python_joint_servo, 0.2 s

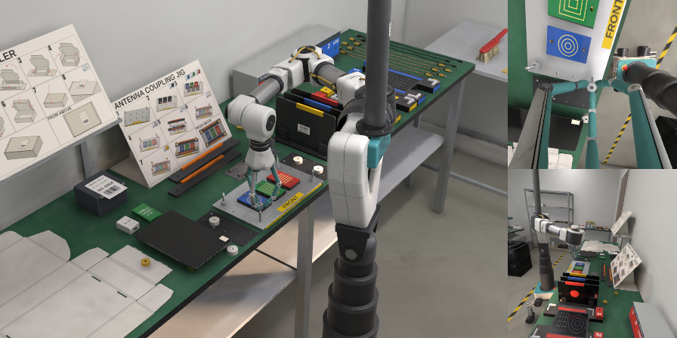R joints 85 47 -91 129 -98 88 113, 334 -110 68, 0 0 -100, -86 51 0, 15, tips 0 -15 199, 11 7 199, -12 6 199. Torso joints 338. Base. Camera -357 1533 1368, 33 -77 -55, -92 -39 0
arm.servo_j([1.482, 0.820, -1.591, 2.250, -1.719, 1.545, 1.973])
arm.gripper.move(0.015)
arm.move_thumb(0.000, -0.015, 0.199)
arm.move_index(0.011, 0.007, 0.199)
arm.move_middle(-0.012, 0.006, 0.199)
torso.move(0.338)
base.move(0.000, 0.000, 0.000)

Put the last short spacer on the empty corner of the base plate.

arm.servo_j([1.475, 0.818, -1.596, 2.250, -1.729, 1.540, 1.975])
arm.gripper.move(0.000)
arm.move_thumb(0.000, -0.008, 0.197)
arm.move_index(0.005, 0.001, 0.196)
arm.move_middle(-0.004, 0.001, 0.196)
